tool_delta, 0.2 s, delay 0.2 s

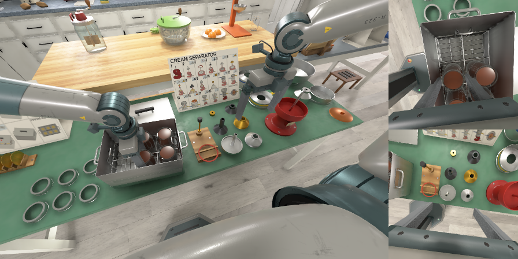R 227 393 387, 0 100 0, 95 0 32, 128. L -206 527 272, 0 100 0, -25 0 97, 74. Base. Camera 653, 0 79 61, 100 0 0

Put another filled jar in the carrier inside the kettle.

R500500500500500500500 L510509450500500497500 B500500500
